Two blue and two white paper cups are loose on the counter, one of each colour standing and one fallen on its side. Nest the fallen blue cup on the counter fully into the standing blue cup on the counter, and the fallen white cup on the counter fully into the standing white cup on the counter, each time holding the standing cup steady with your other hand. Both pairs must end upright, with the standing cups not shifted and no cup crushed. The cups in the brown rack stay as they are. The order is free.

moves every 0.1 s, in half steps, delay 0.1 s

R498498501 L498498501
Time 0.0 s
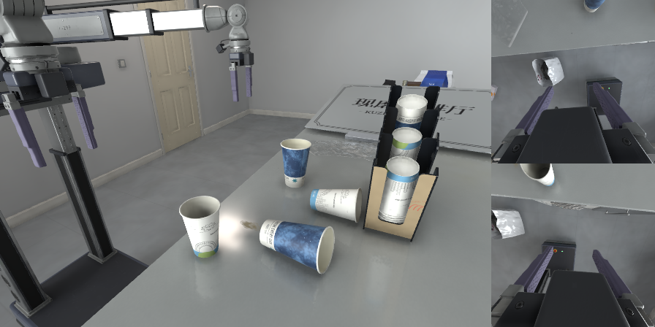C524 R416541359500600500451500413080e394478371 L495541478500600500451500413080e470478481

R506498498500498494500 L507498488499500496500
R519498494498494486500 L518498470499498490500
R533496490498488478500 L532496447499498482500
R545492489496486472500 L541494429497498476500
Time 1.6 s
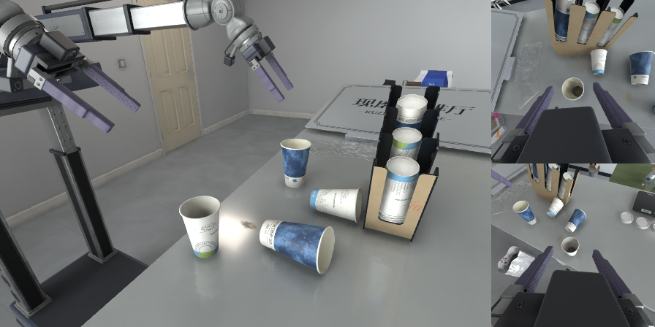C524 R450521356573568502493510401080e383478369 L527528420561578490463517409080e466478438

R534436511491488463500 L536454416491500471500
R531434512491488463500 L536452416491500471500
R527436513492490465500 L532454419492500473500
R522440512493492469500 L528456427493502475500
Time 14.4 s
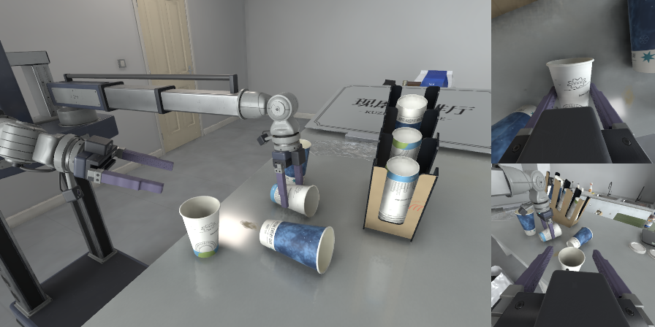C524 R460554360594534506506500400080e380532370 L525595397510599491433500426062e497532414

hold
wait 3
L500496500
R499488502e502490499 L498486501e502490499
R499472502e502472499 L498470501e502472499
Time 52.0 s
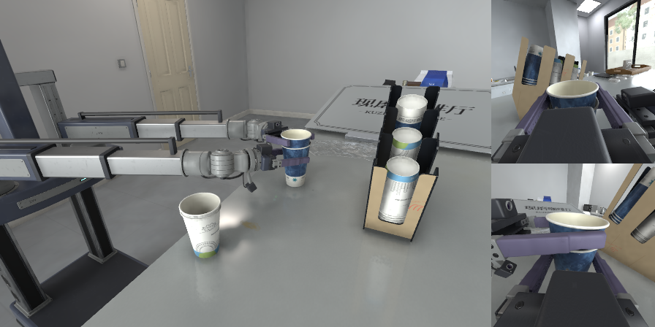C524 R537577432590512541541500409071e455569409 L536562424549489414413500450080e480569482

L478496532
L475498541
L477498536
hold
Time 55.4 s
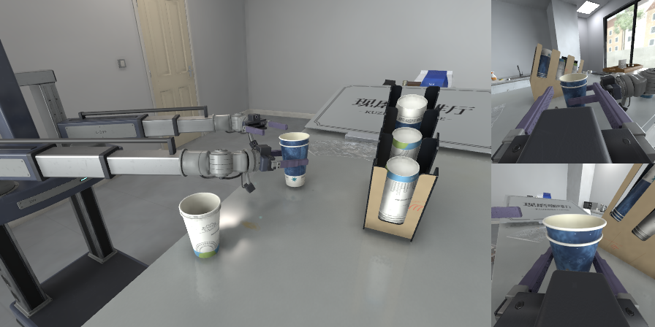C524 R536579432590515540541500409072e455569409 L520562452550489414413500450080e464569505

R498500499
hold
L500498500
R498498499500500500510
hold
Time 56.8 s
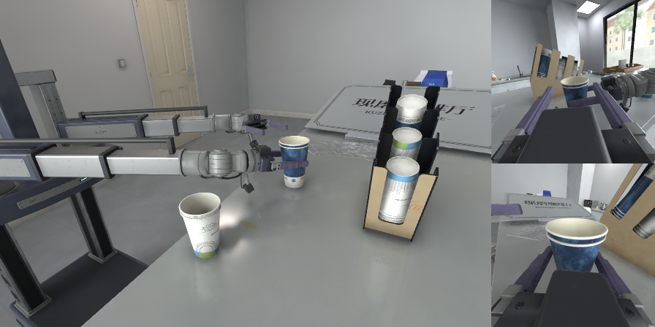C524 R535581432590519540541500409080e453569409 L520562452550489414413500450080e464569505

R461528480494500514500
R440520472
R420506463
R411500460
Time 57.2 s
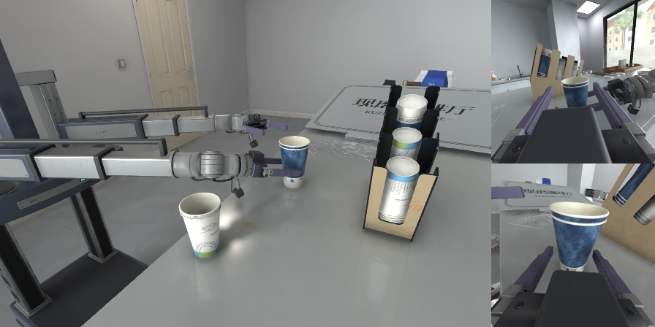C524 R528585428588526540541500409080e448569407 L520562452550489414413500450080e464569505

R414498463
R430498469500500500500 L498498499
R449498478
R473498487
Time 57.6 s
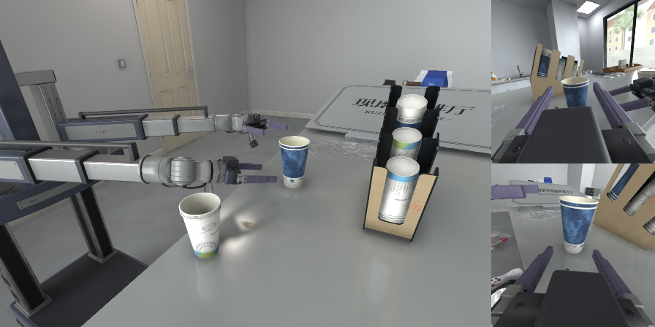C524 R509586420588527540541500409080e429569400 L520562452550489414413500450080e464569505

hold
hold
hold
hold
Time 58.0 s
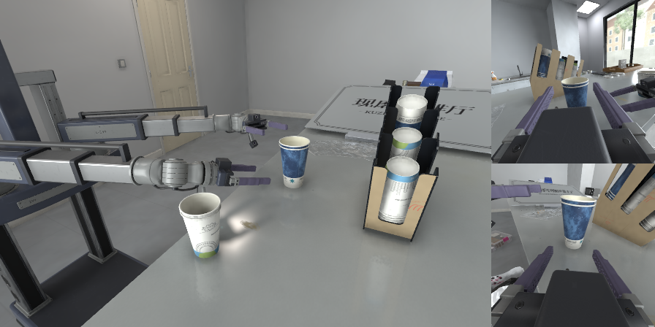C524 R507586419588527540541500409080e428569400 L520562452550489414413500450080e464569505

R498498499
hold
hold
R498498499
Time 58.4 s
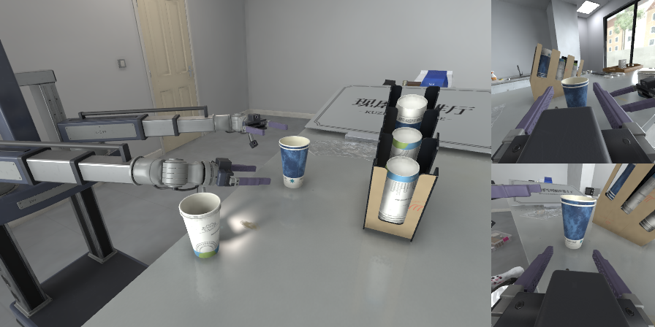C524 R507586419588527540541500409080e427569399 L520562451550489414413500450080e464569505

hold
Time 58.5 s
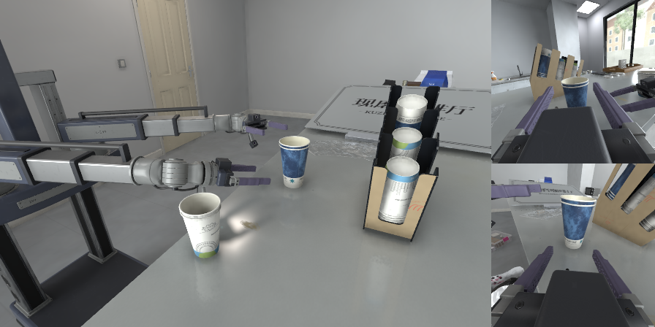C524 R507586419588527540541500409080e427569399 L520562451550489414413500450080e464569505

hold
hold
hold
hold
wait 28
done
